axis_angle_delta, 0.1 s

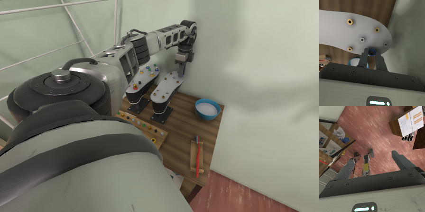R 379 -270 263, 0 0 -100, 0 -100 0, 110. L 513 530 173, 0 0 -100, 87 48 0, 21. Base. Head 58 44. Camera 84 69 531, 38 61 -69, 85 -53 0

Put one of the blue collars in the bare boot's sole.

left position: 0.0 0.0 -0.5; gripper: 0.0
base: 0.0 0.0 0.0
